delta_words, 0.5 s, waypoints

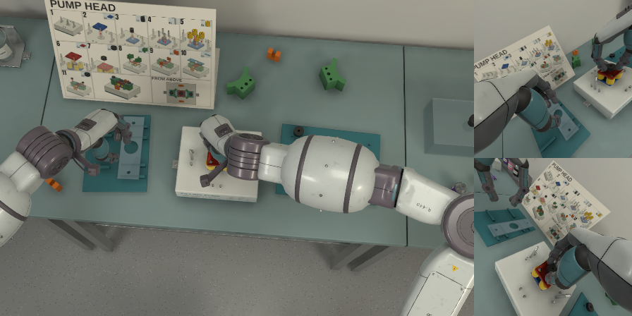R -37 1303 454, 0 100 -2, -42 2 91, 18, tips 21 34 154, 33 73 154, 9 72 154. L -279 1281 456, 19 98 -7, -32 0 -95, 28, tips 22 -34 153, 34 -82 154, 9 -83 155. Base. Camera 1437, 1 95 32, 100 -1 0

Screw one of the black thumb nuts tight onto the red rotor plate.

R left 25 up 1 away 32 tipaway 1 open 5t500499499i501506500m500507500 L down 1 away 1 close 1t500500500i500500501m500500500 B500500501
